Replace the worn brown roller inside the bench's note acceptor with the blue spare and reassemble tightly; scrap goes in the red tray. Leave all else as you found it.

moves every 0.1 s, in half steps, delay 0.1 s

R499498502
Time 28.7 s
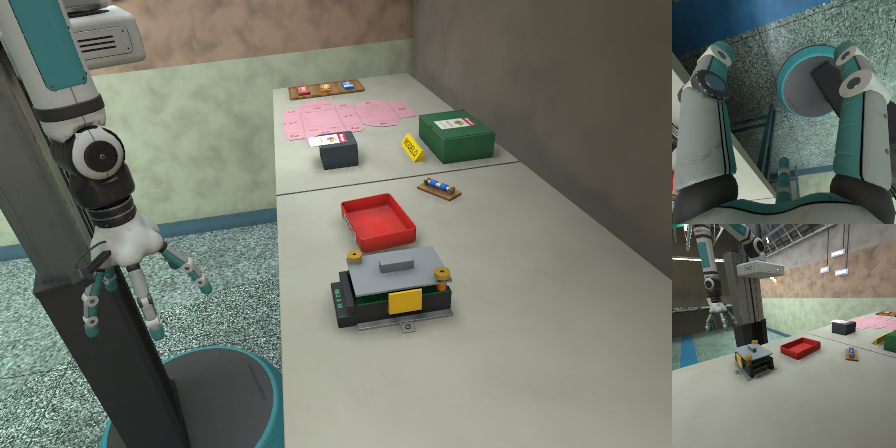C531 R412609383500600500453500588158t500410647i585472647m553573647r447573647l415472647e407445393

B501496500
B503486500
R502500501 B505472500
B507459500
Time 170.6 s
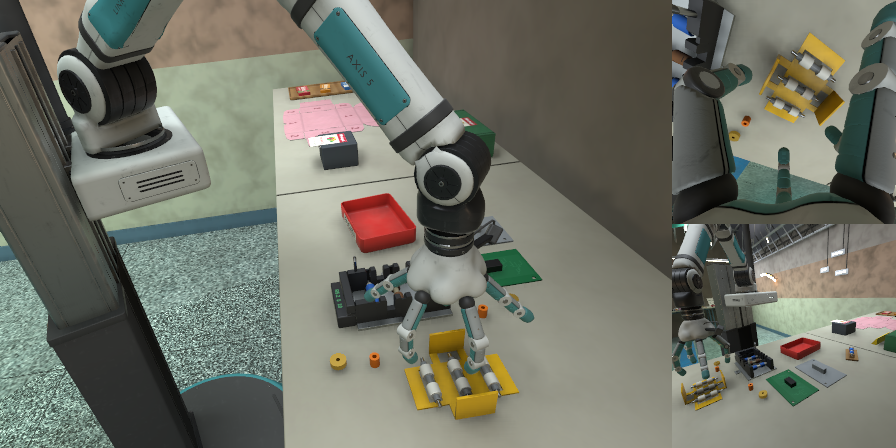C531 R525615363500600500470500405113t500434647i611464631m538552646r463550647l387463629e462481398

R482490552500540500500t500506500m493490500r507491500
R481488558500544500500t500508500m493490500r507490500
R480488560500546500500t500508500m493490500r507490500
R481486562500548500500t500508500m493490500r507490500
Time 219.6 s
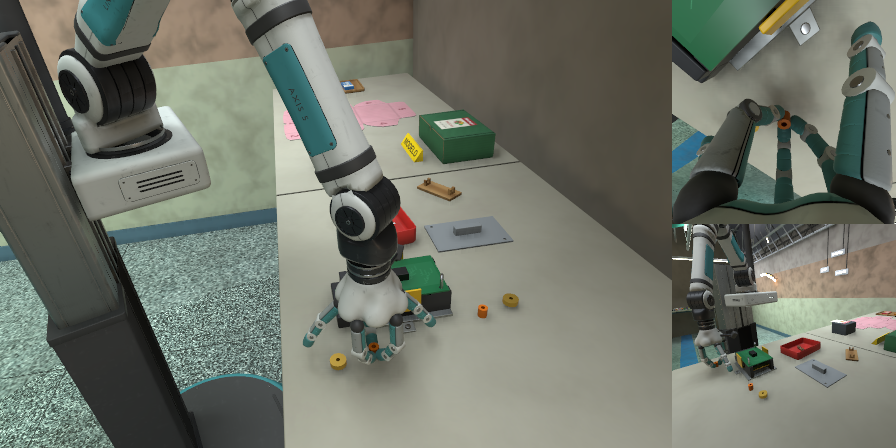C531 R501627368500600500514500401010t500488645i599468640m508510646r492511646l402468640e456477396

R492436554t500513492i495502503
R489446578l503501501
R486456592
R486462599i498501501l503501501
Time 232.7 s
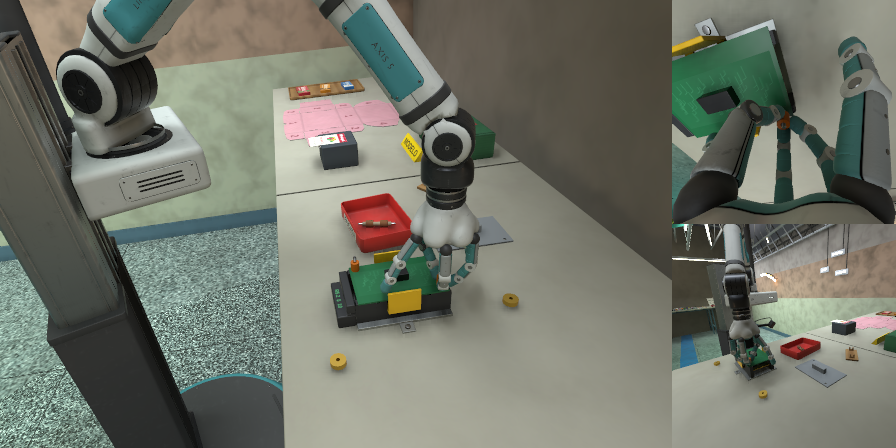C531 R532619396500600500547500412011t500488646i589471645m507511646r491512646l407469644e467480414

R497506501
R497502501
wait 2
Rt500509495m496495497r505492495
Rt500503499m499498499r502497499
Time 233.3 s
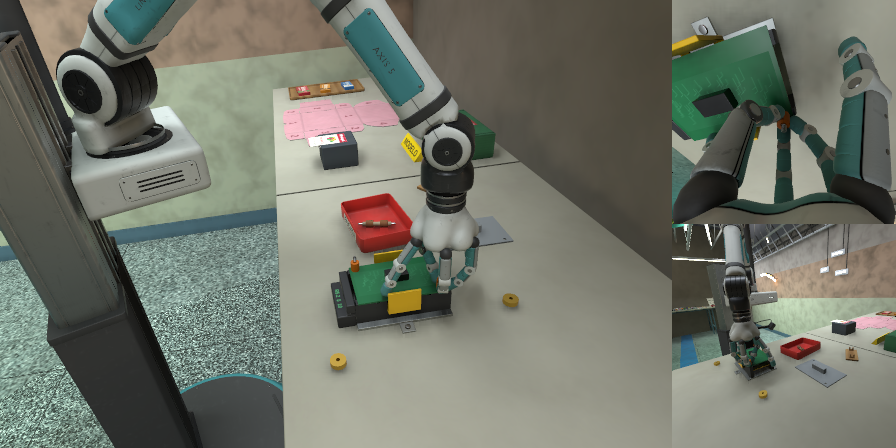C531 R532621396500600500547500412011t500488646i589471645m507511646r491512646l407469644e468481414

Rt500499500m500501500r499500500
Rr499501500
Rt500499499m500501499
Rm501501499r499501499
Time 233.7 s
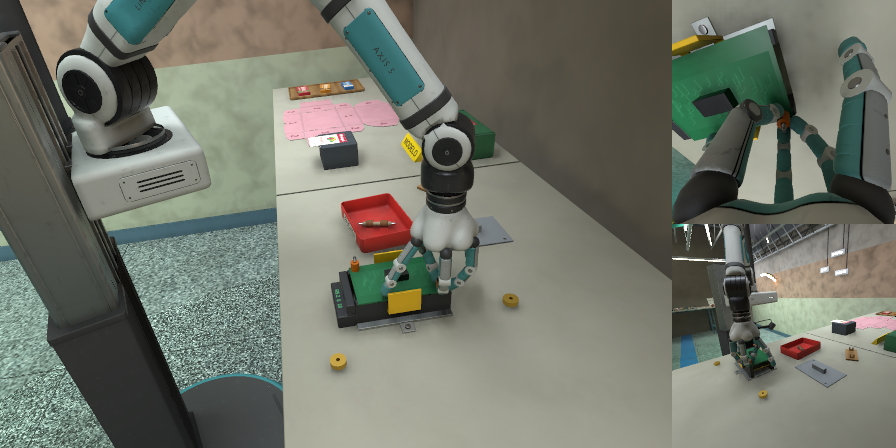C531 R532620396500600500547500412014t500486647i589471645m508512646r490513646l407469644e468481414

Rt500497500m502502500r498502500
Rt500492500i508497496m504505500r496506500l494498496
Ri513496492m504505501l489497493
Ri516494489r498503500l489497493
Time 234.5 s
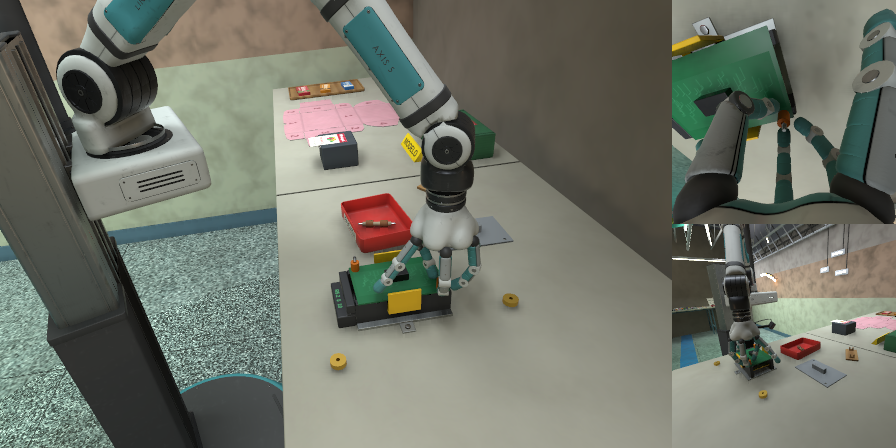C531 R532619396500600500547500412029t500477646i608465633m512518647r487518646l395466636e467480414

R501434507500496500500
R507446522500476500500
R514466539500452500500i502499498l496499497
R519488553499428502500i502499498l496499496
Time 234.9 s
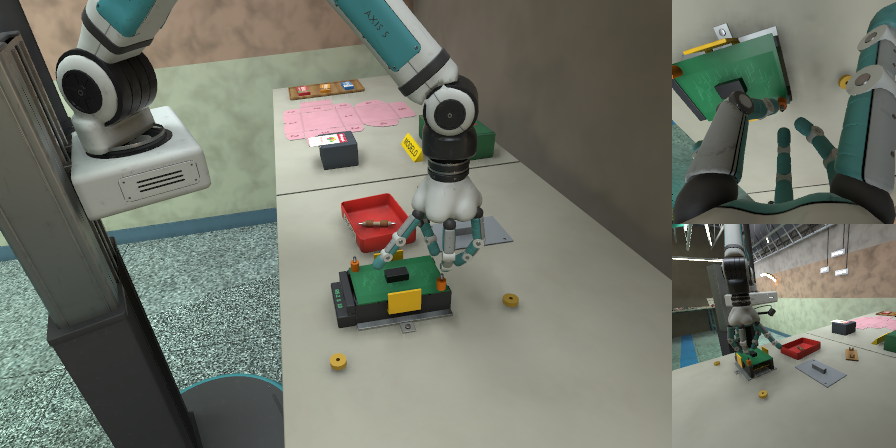C531 R533607398501600500553500415029t500477646i609465633m513518646r487518646l392465634e462473416

R526502563500412500500l496499496
R530510568500404500500i504499496
R529512569500402500500i504499496
R528512571500402500500
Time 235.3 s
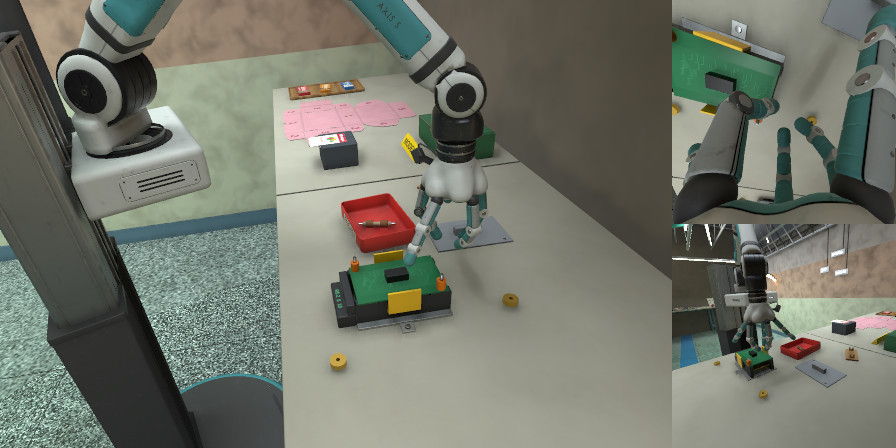C531 R540607413500600499596500471029t500477646i609464632m513518646r487518646l388464629e466476424

R530512572500402500500
R530510572500402500500
R530512572502402501500
R530512572503402499500
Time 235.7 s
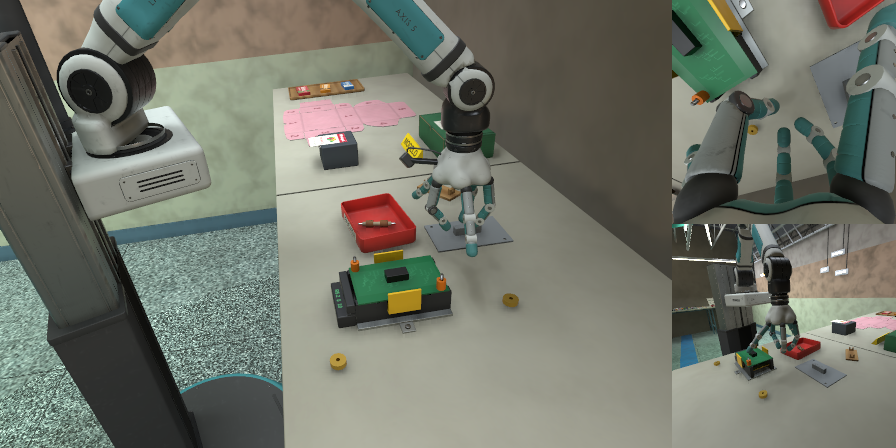C531 R546610427500600499594500535029t500477646i610465632m513518646r487518646l387464629e470480430

R530512572501404498500
R528512571500404500500
R527512569500404500500
R523512555501404498500
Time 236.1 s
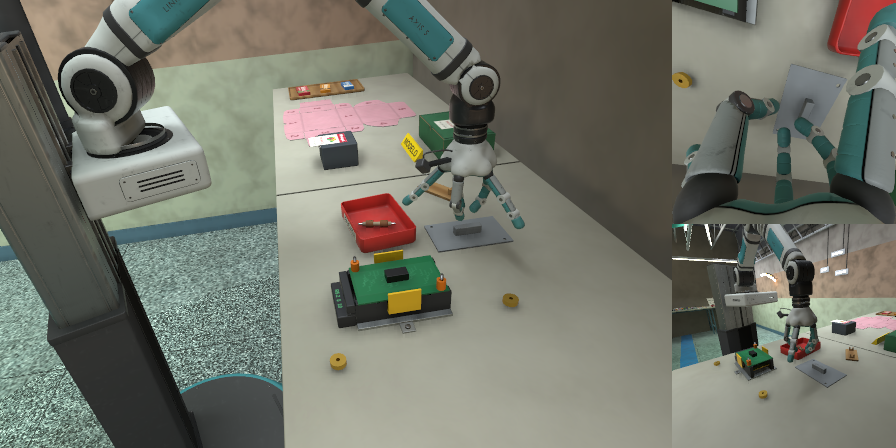C531 R553613443500600500546501589029t500477646i610465632m513518646r487518646l387464629e474486437

R516514542501410498500
R514528534500444500500
R512544529
R507544517
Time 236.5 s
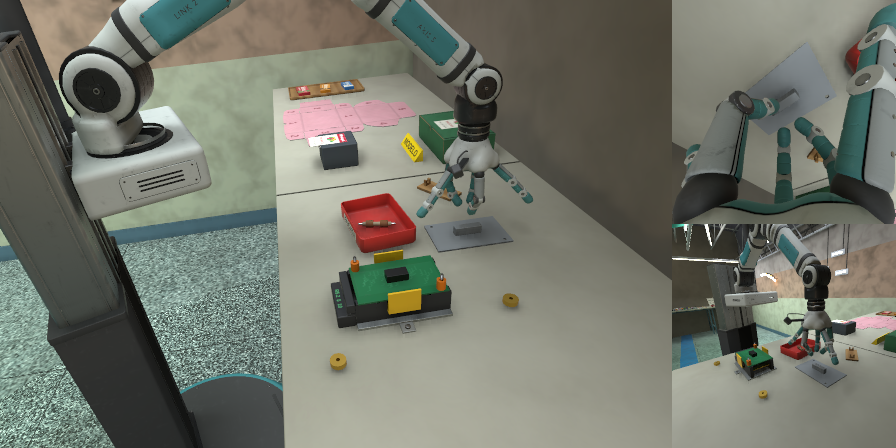C531 R557617453500600499487500599029t500477646i610465632m513518646r487518646l387464629e477492443

R502532505501500498500
R498514499
hold
hold
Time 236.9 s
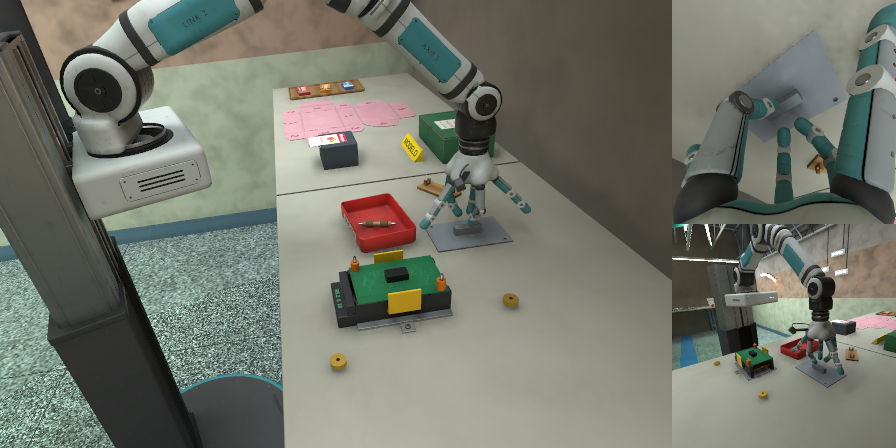C531 R559625455500600500486500599029t500477646i610465632m513518646r487518646l387464629e480498444

hold
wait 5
R499516497
R499532497502502501500
R498536499
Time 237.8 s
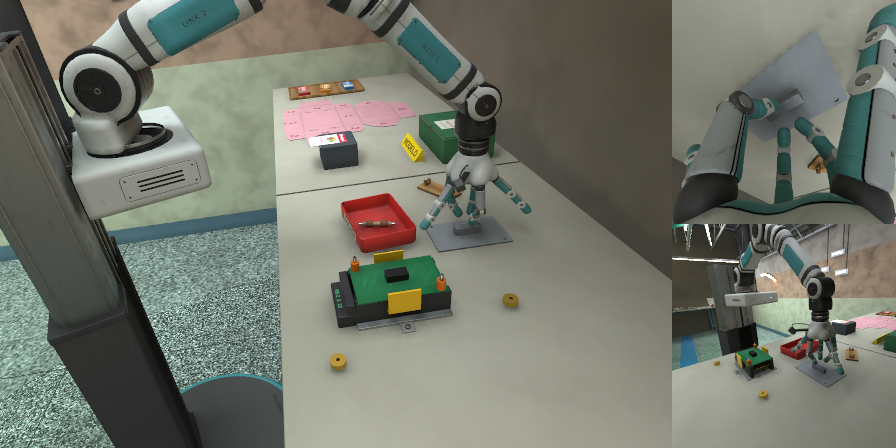C531 R559627455500600500487500599029t500477646i610465632m513518646r487518646l387464629e481501444

R498528499
R498516499
hold
hold
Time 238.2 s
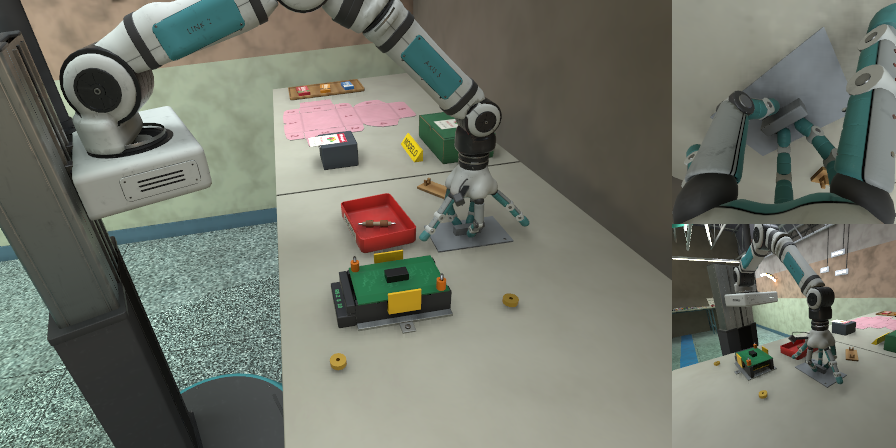C531 R559633455499600500487500599029t500477646i610465632m513518646r487518646l387464629e482503444

hold
Rt500502500i503499497m498498500r501498500
Rt500506500m496495500r504495500
Rt500509500m495492500r505493500
Rt500509500r505493500
Rt500505498i502499498m497495498r503496498l502500501
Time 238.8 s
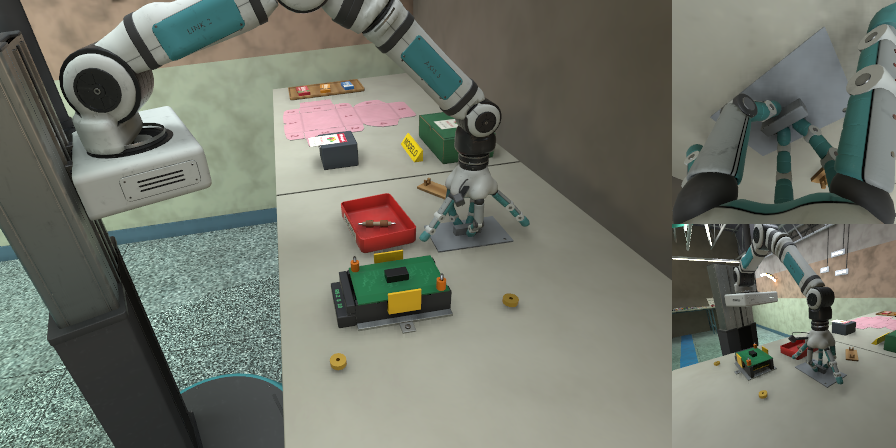C531 R559633455500600500487500599020t500482646i610465632m510514647r489515646l387464629e482503444

Rt500511493i499500500m494491493r506492494l505501504
Rt500518487i497501503m490485488r510486489l506502505
Rt500518487i495502504l506502505
Rt500519488i495502504m490485490r509486491l506502505
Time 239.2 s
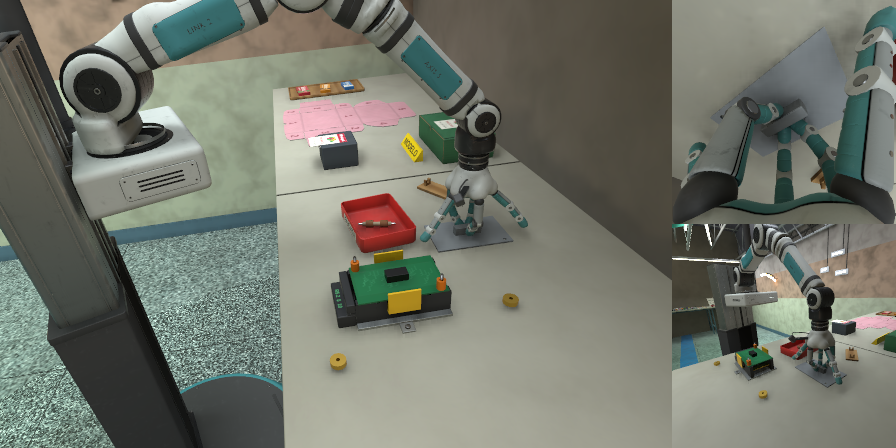C531 R559633455500600500487500599013t500485646i607465634m508512646r492512645l391464632e482504444

Ri495502504m491485490r508486491l506502505
R496486498i494502504l506502504
R496470498l506502504
R489452487i497501502l506502504
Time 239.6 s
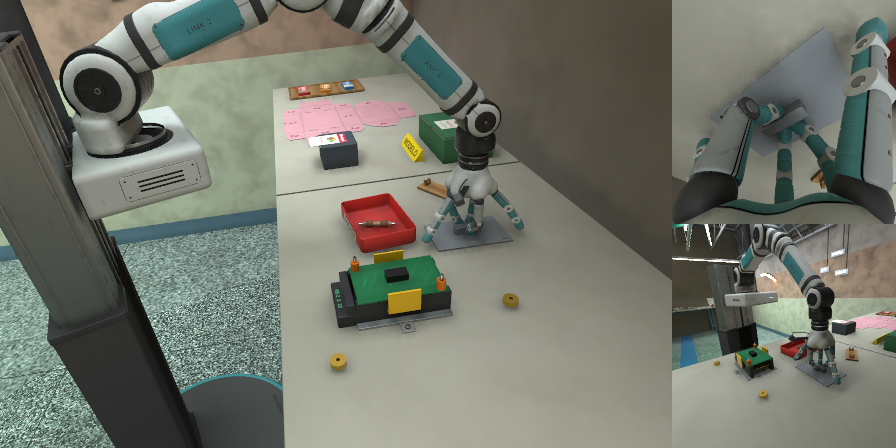C531 R559631455500600500487500599012t500485645i600468640m507512646r493512645l399467638e481501444

R474442473i496501502r507486491l507502504
R457442453i496501502m492485490l507502504
R441452435l507502504
R434460424i496501502l505502503
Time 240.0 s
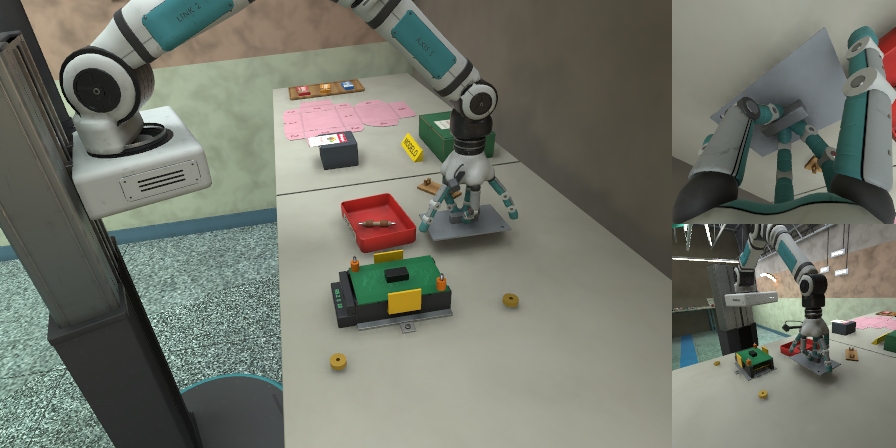C531 R554621450500600500487500599012t500485645i596469642m507512646r492512645l405469642e477491441

R431464421
R430464423498498499500i496501502m492484490l502501501
R430464423
R430464423
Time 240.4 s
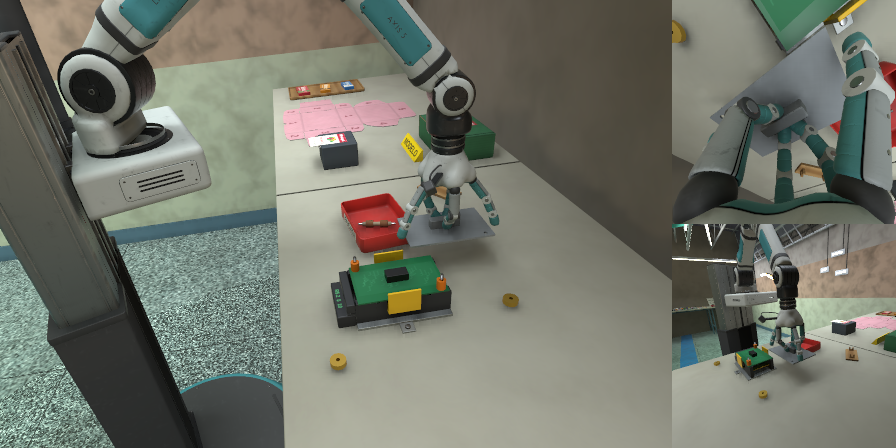C531 R539613433501600500487500599012t500485645i592470644m507512646r492512645l410471645e468477432

R432464423
R432464423i498501501m493484490r506486491
R432464423
R439482432499498502500
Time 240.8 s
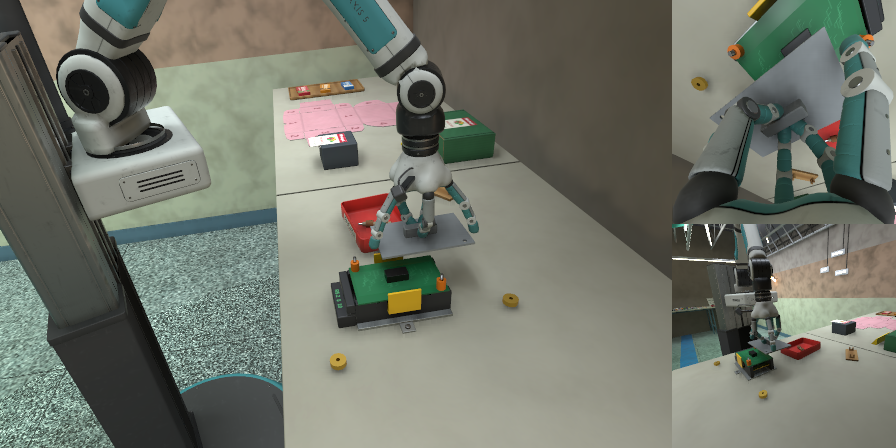C531 R524606416501600500486500599012t500485645i590471645m507511646r492511645l411471645e457467425

R453512448
R471532469499500502500
R487534486
R495526497
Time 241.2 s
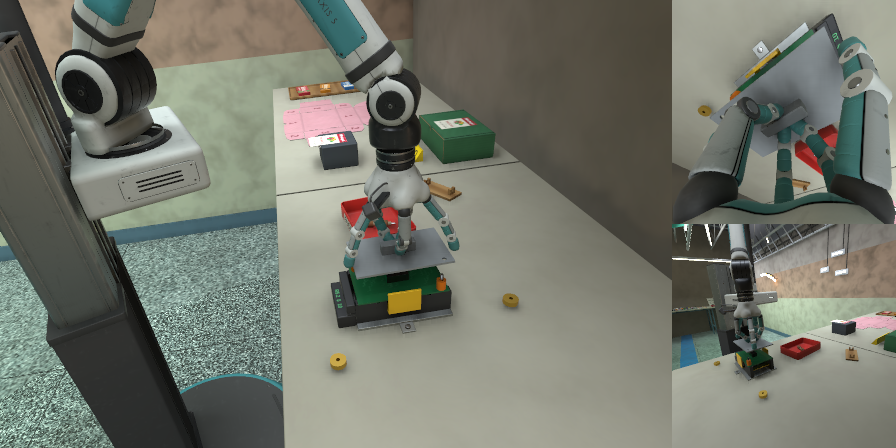C531 R514607405500600500486500599012t500485646i589471645m508511646r492511645l411471645e453464419

hold
hold
hold
R497500501t500519487m494484489r505485491
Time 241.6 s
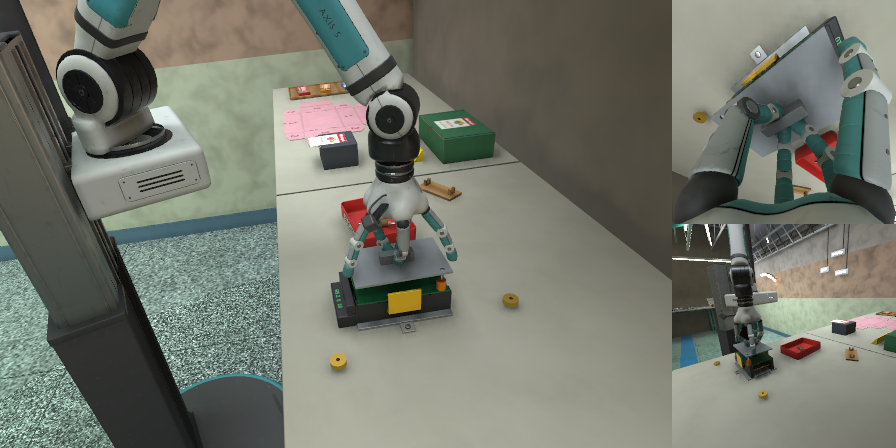C531 R514610404500600500486500599012t500485646i589471645m508511646r492511645l411471645e455466419

R499504502
R499508502499502502500
R499508502
R497508501
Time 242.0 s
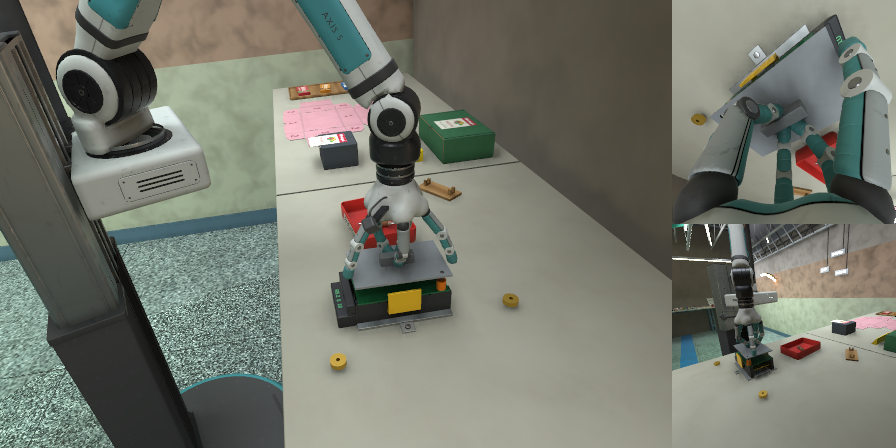C531 R514612405499600500487500599012t500485645i589471645m507511645r492511645l411471645e456467419

R498508499
R498508499
R498508499m495484490
R497506501
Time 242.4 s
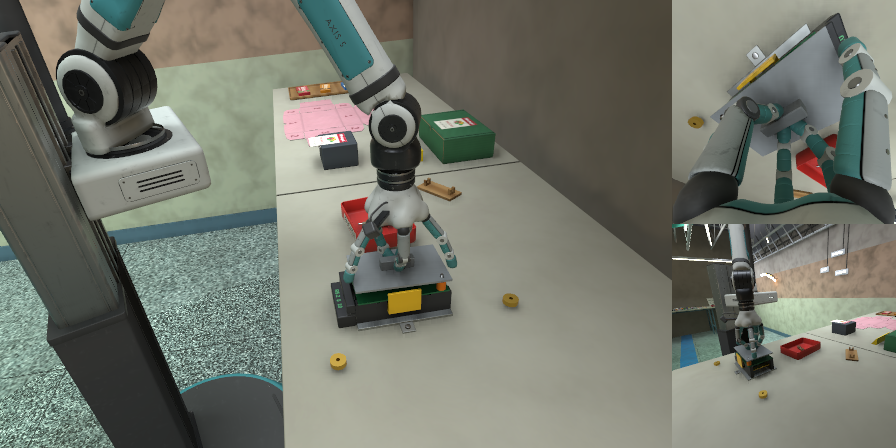C531 R514614404499600499487500599012t500485645i589471645m507511645r492511645l411471645e457468419

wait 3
Rt500510494m497491496r502492496
Rt500501500m499500500r500499500
Rt500499500m500501500r500501500
Rm501501500r499501500
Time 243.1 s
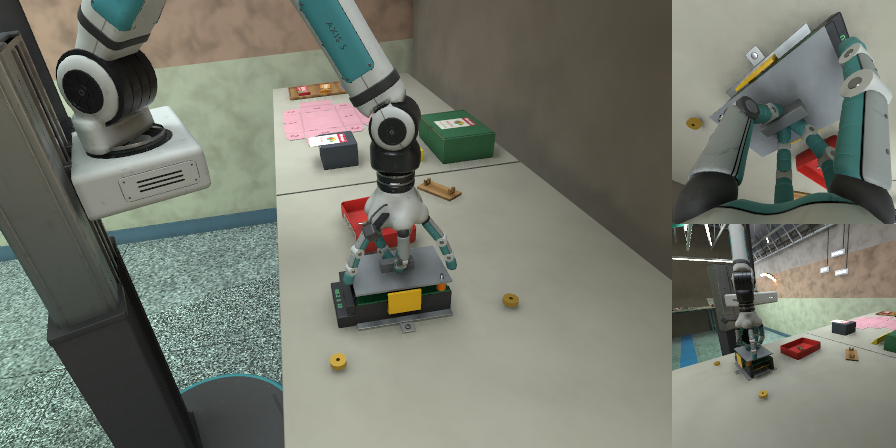C531 R514615405499600499487500599014t500484646i589471645m508512646r492512646l411471645e458469418

Rt500500499m501500499
Rt500500499m501500499r499501499
Rt500496499m503503499r497503499
Rr497503500
hold
Rt500499501i511496493m502503501r498502501l489496494
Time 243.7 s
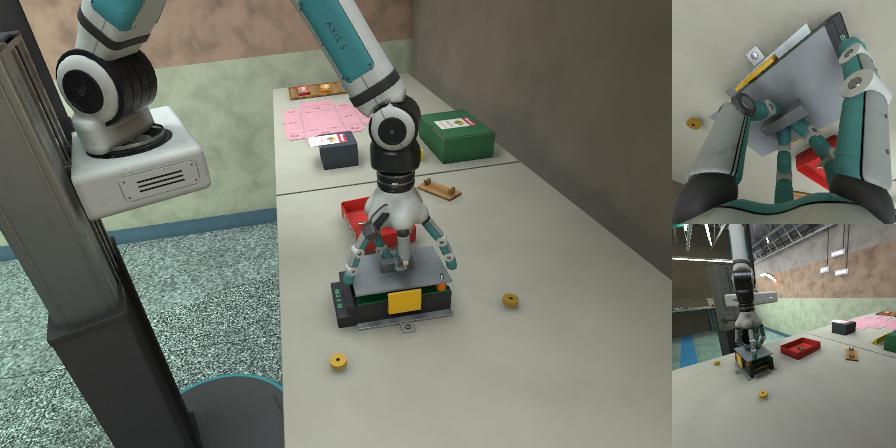C531 R514615405499600499487500599023t500479645i589471645m510515645r489515645l411471645e458469418

R498488499t500499501i516495490m502502501r498502501l484495491
R498472499t500499501i516495489l482494488
R505456498500496500500i512496492m501501501r499502501
R520446497500490500500i508497494m501501501l492497493
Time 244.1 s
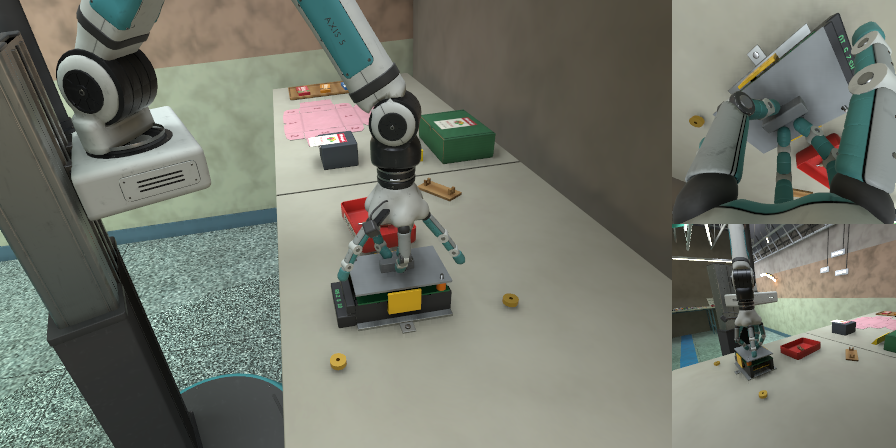C531 R514612404499600499487500599026t500478646i602467638m512517646r488517646l396466637e456467419

R539452494500482500500i506498495l492497493
R555476490500476500500i504499496
R557494491502478501500i503499497l496499496
R544500494502484501500
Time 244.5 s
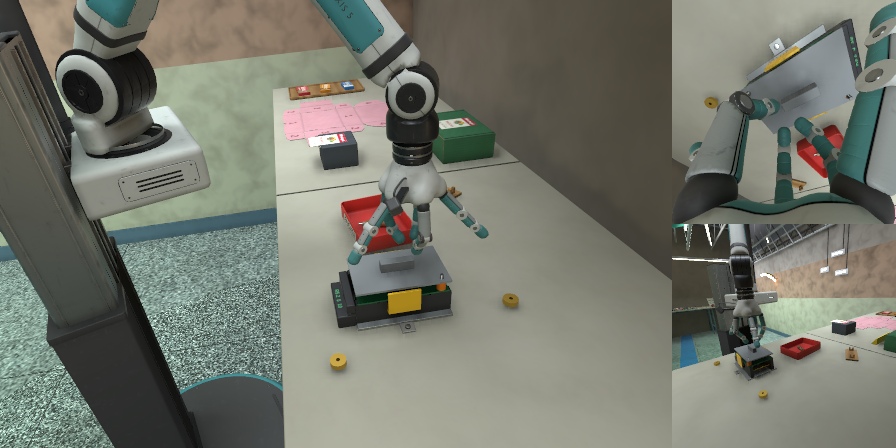C531 R522604403499600499475501597028t500478646i610464631m513518646r487518646l389464631e455466419

R525498495500490500500
Rl497499497
R498496499499498497500l497499498
R497498501
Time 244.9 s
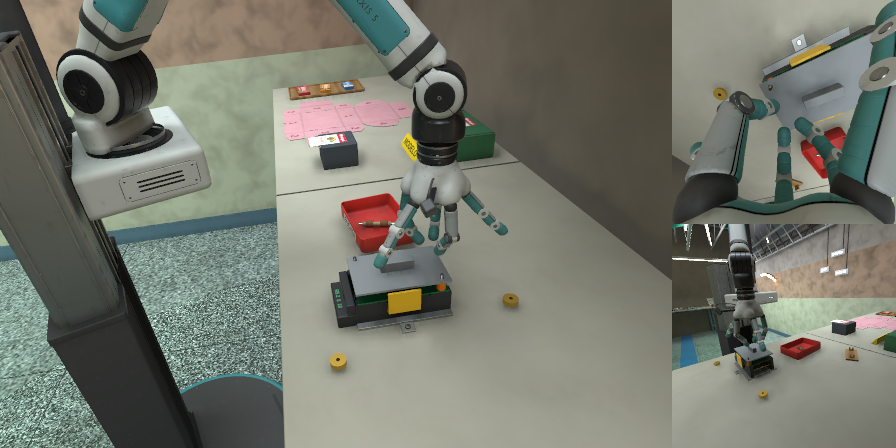C531 R529604402499600500466500594028t500478646i612464629m513518647r487518646l390464632e459469419

hold
Rt500496502i499500501m502503502r498503502l500501500
Rt500480506i493502506m512516506r488516506l507502506
Rt500456506i483505512m526536506r474535506l516505512
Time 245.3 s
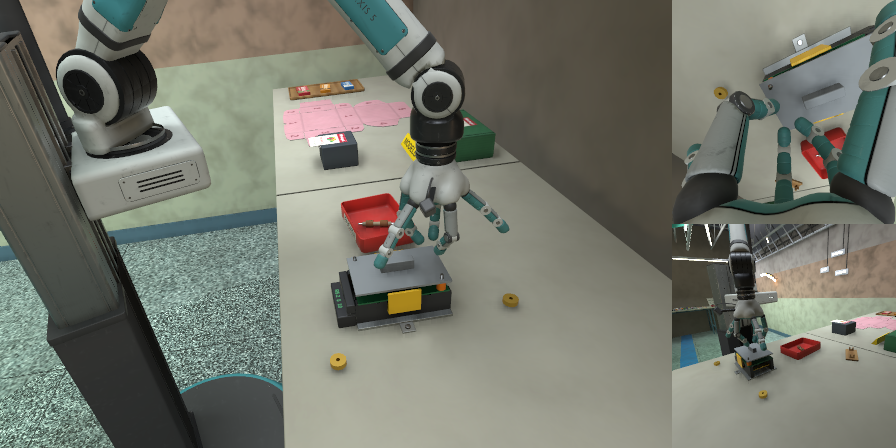C531 R529604402499600499466500594029t500477646i612464629m513518647r487518647l388464630e458469419

Rt500442500i477508515m534547500r465547500l523507515
Rt500453495i479507512m530541494r470541494l521507512
Rt500471493r481526493
Rt500488496
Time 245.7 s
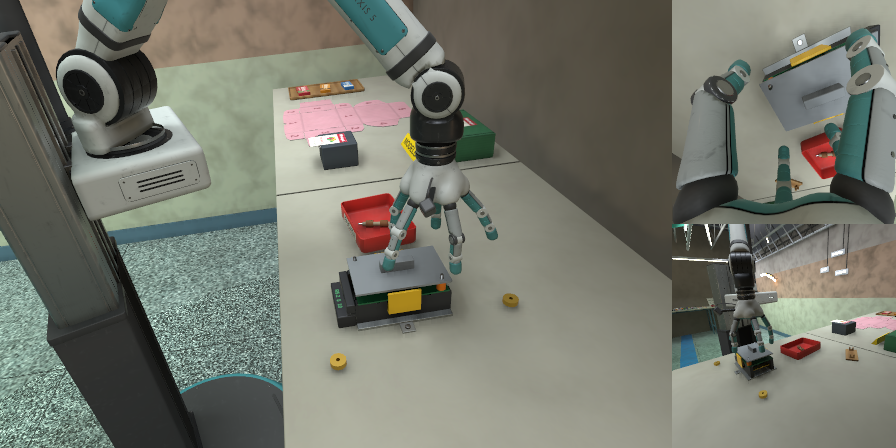C531 R529604402499600499466500594137t500422650i592470643m544561651r456561651l408470644e458469419

hold
Rt500499500
hold
R500498500t500509500i496501500m498497500r502497500l504501500
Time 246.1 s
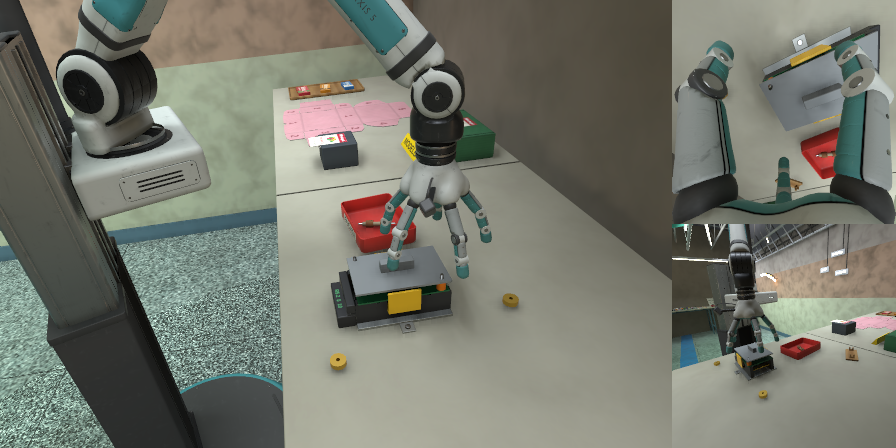C531 R529604402499600499466500594158t500410647i586472646m552572646r447572647l414472646e458469419

R503500499500498500500t500512500i492502500m496494500r504495500l508502500
R508502497t500511500i490503500m494492500r506492500l510503500
R513504498500496500500t500508500i490503500m493491500r506492500l510503500
R514506499500496500500t500506500i490504500m493491500r507491500l510503500
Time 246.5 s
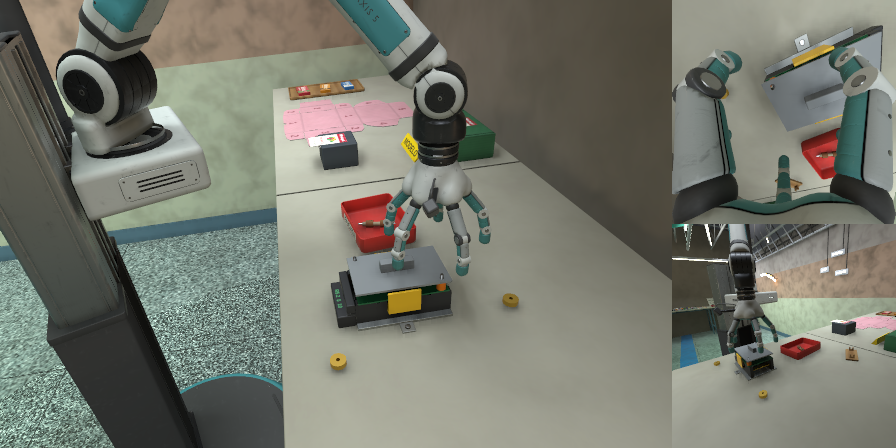C531 R530604402499600499465500594147t500421647i578474647m549567647r451567647l422474647e459470419

R517504498500496500500t500505500i490504500m493491500r507491500l510504500
R518506496500494500500t500504500i489504500m493491500r506491500l511504500
R522508496501492498500t500505500i489504500m493491500r506491500l511504500
R525508495501492498500t500506500i489503500m493490500r506491500l511504500
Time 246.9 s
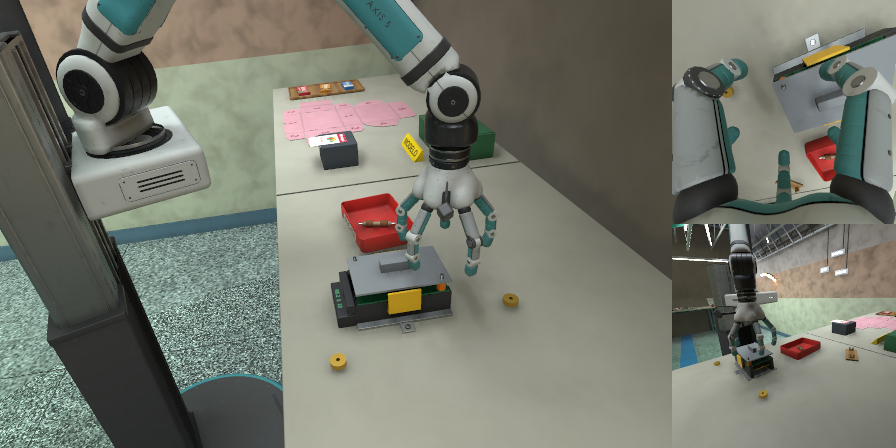C531 R534606401499600499462500592125t500428647i566479647m540556647r459556647l433479647e462473418

R528508494500492500500t500507500i489503500m493490500r507491500l511504500
R532510494500492500500t500508500i488504500m493490500r507491500l512504500
R534512495500492500500t500509500i489504500m493490500r507491500l512503500
R534512495501492498500t500509500i489504500m493490500r507491500l512503500
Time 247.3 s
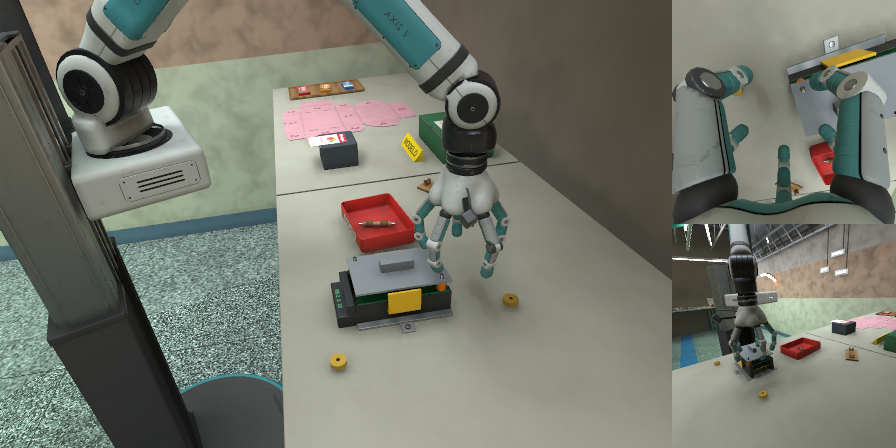C531 R542609400499600500455500589099t500437647i552483647m531543647r467545647l448484647e468480417

R534510495499490497500t500509500i489504500m493490500r507490500l511503500
R535510494499490497500t500509500i489504500m493490500r507490500l511504500
R537512494500490500500t500510500i488503500m493490500r507490500l511504500
R537512494500490500500t500511500i488503500m493490500r507490500l511504500
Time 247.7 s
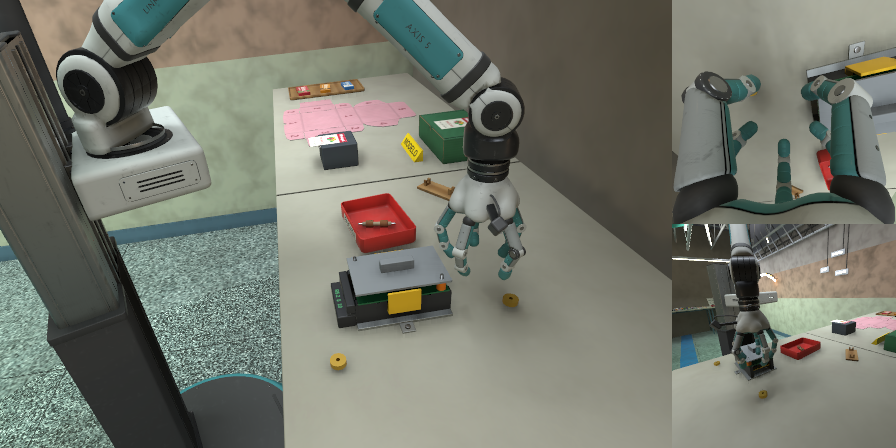C531 R549611399500600500450500586077t500446647i541487647m524534647r474535647l459487647e471484416

R534512495501490498500t500511500i488503500m493490500r507490500l512504500
R532512494501490498500t500511500i490503500m497495500r507491500l510503500
R530514495501488498500t500511500i495502500m497495500r504495500l505502500
R525518495499488497500t500511500i496502500r503496500l504501500
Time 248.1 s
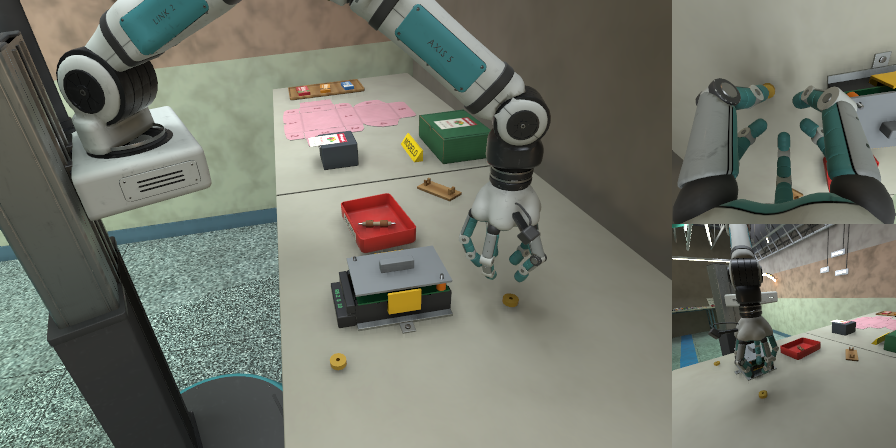C531 R557614398500600500443499582050t500460647i528491647m517523647r482524647l472491647e476492415

R520520497498494499500t500512500i498501500
R514522499t500503498i494502498m496496498r504495498l506502498
R509522500t500502500i499500500m499500500r500499500l501500500
R504520500t500501500r500500499
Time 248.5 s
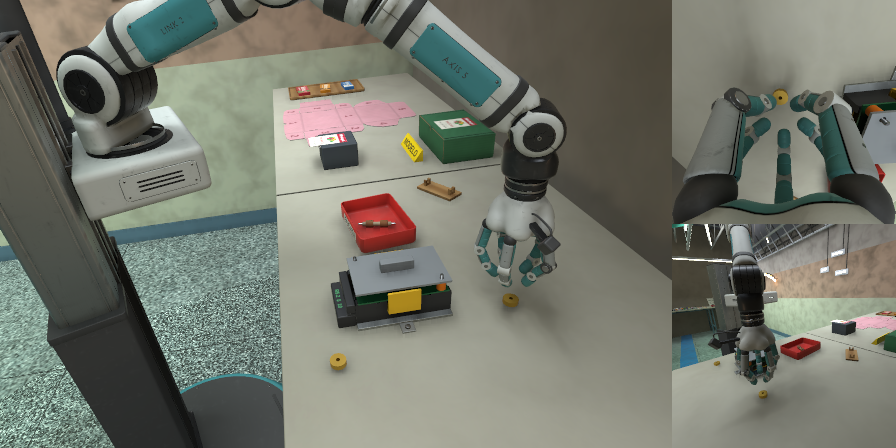C531 R563620397500600500439500579035t500472646i523493646m514519646r486519647l477493646e480501415

R502518501t500503500
R500516500t500503500m501501500r499501500
R498512499i501500500l499500500
R497508501
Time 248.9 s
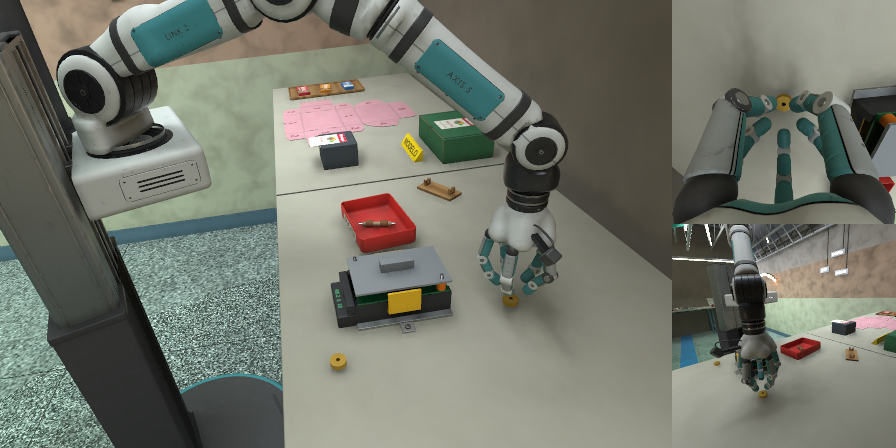C531 R563624397500600500439500579035t500474647i523492647m514520647r485520646l477492647e481503415

R497506501
R497504501
hold
hold
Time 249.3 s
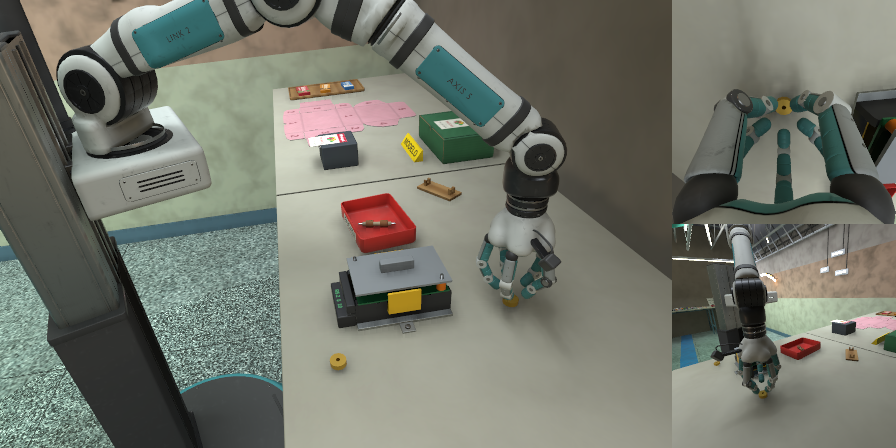C531 R563626397500600500439500579035t500475647i524492647m515521646r485520646l476492647e481505415

hold
hold
hold
R496498503
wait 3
R498514499
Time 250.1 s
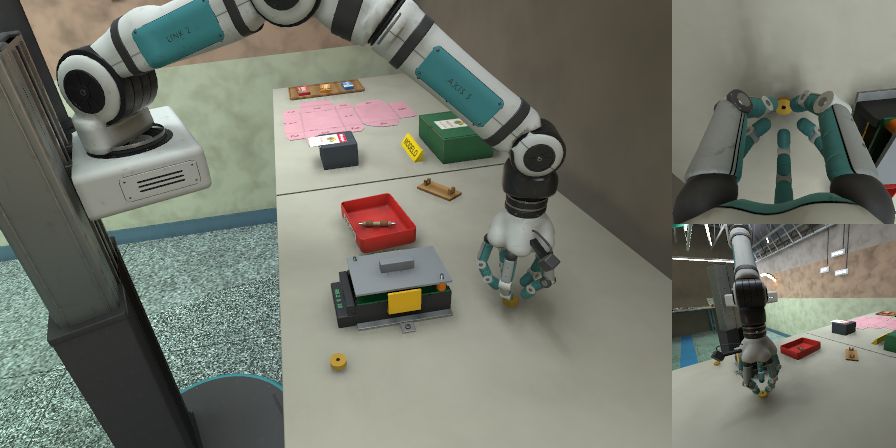C531 R563626397500600500439500579035t500475647i524492647m515521646r485520646l476492647e481504415

R498530499
R498534499
R498526499
R497514501
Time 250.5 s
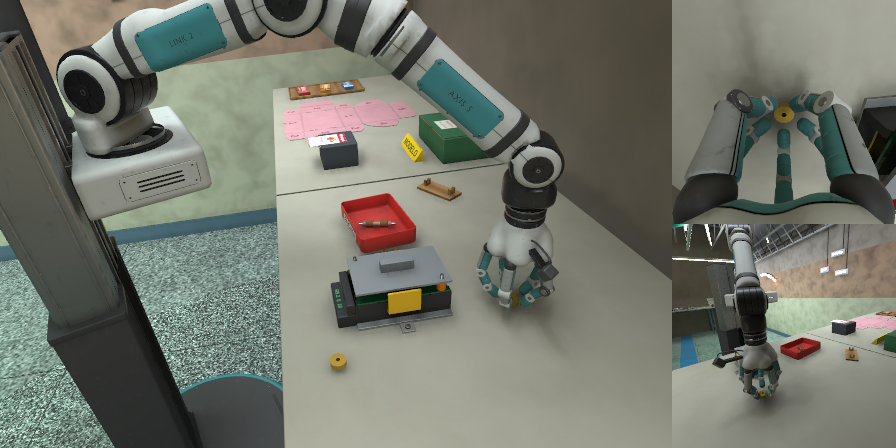C531 R563631397500600500439500579035t500475647i524492647m515521646r485520646l476492647e483508414

R497504501
R497498501
hold
Rt500502500i498501500m499499500r501499500l502501500
Rt500505500i495502500m497496500r503496500l505502500
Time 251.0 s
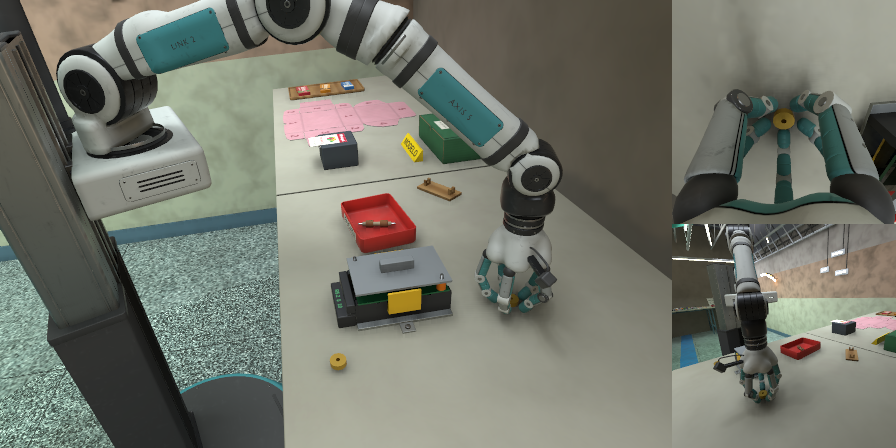C531 R563634397500600500439500579035t500475647i524492647m515521646r485520646l476492647e483510414

Rt500505500m495493500r505493500
Rt500505500i495501500m497496500r503496500l505502500
Rt500505500i495501500m497496500r503496500l505502500
Rt500501499i498500499m499498499r501499499l502501499
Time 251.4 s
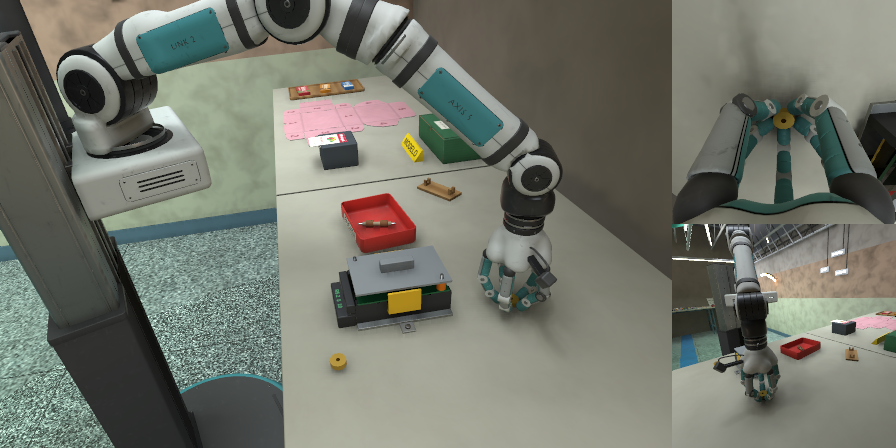C531 R563634397500600500439500579024t500480647i519494647m512516647r488516647l480494647e483510414

Rt500505497i493502496m495493496r505494496l507502496
Rt500508495i488504493m491488492r508489492l513504492
Rt500511494i486505492m490487491r509487491l515505491
Rt500507497i491503495m493491494r506492495l510504495
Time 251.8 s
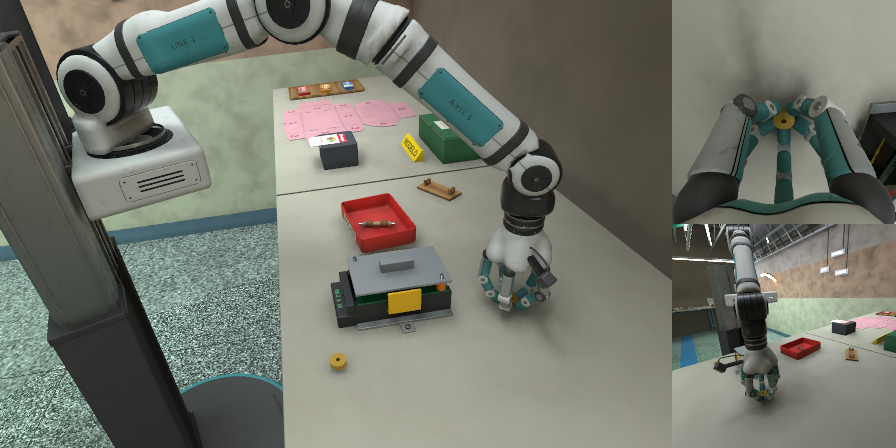C531 R563634397500600500439500579021t500481646i517494646m511515646r490514646l482494646e483510414

R497494501
R497478501t500506497l509504495
R497460501
R497446501
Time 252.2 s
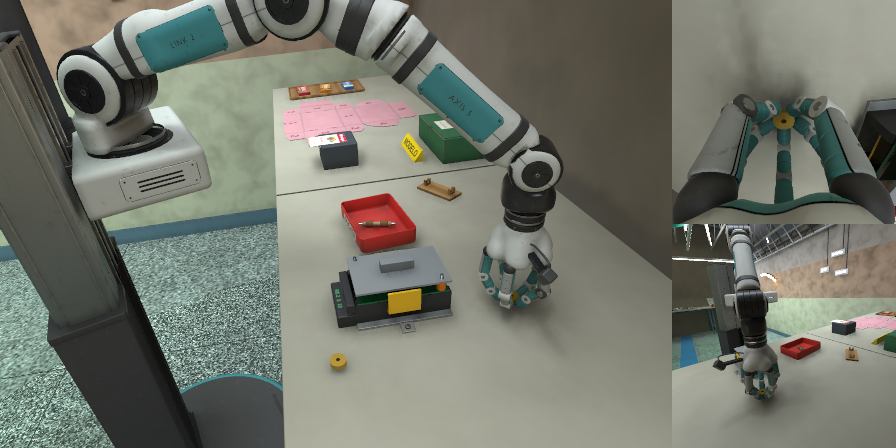C531 R563630397500600500439500579021t500481646i517494646m511515646r489514646l482494646e482507414

R495438502
R482432500502496501500
R464430499502488501500
R436436498500476500500
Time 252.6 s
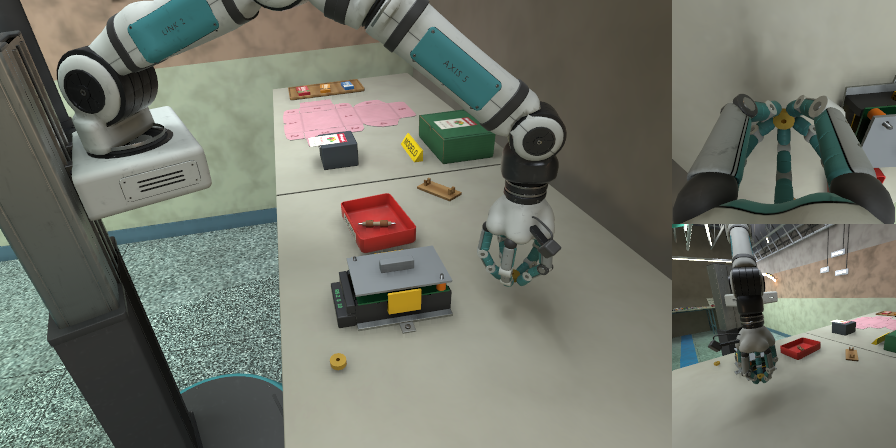C531 R561618397500600500437500578021t500481646i517494646m511515646r489514646l482494646e479499415

R412444496500466500500
R400450497500462500500
R402458498500462500500t500508496i490503495m492490494r506491495l510506494
R418486497499468502500t500509496i488504494m491489493r507490494l512506494
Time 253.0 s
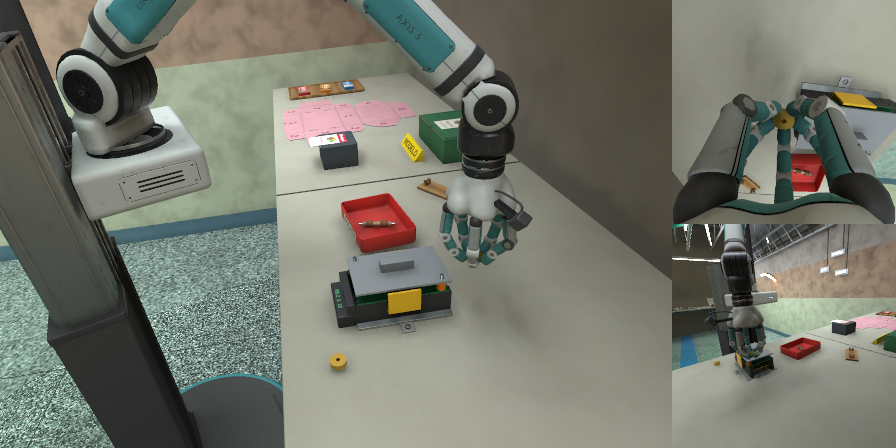C531 R543606396501600500420500560021t500481646i517494646m511515646r489514646l482494646e468480415

R440516498499478502500t500510495i487504493m490488492r508488493l513506493
R469532499500488500500t500508496i489503494m491490493r507490494l511505494
R489530499t500506497i492502496m493491494r506492495l509505495
R496518500
